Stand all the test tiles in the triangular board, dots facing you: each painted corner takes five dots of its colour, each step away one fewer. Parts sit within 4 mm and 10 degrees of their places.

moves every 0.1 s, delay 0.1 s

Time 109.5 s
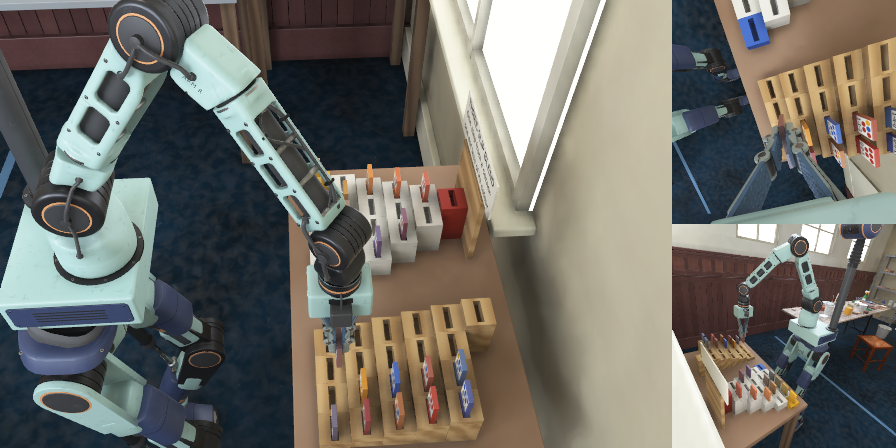C551 R509752394500600500600500506008e451622423

R513486550
R513487552
R513488551
R514488551
R514489552
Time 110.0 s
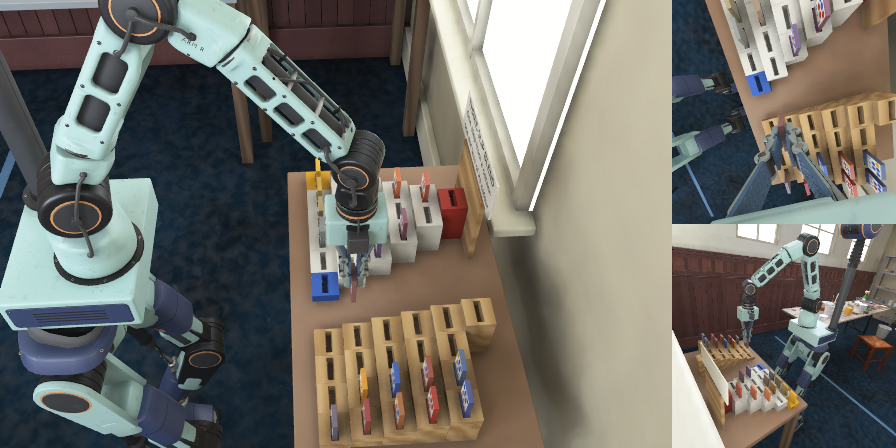C551 R515745419500600499600500506008e447621432

R513490552e501504521
R513492550
R514493551
R514496552
R513499551
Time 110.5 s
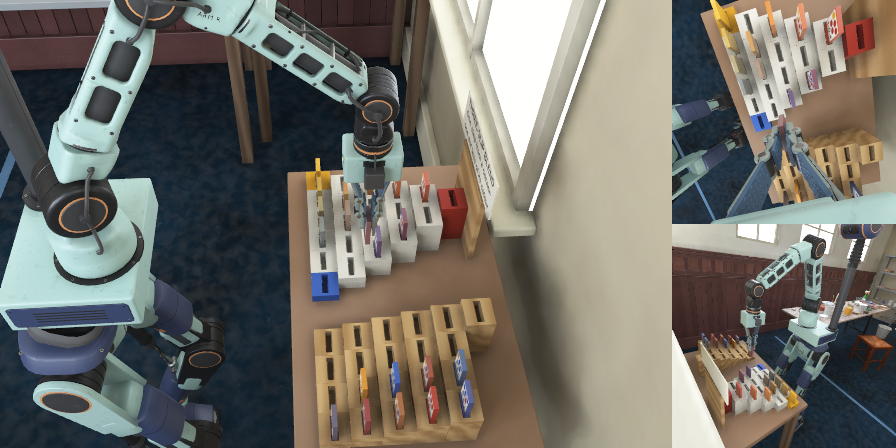C551 R523740448500600499600500506008e449624444

R511507543
R508516532
R505525518
R502532508e512513510
R500531501e511512508
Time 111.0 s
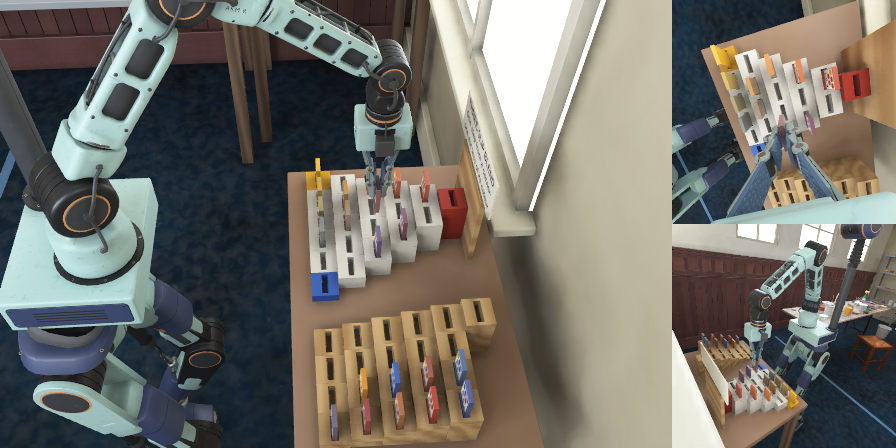C551 R527749466500600500600500506008e455632452

R500522499e508508504
R500512499e505504502
R499506499
R500502500
R500501500
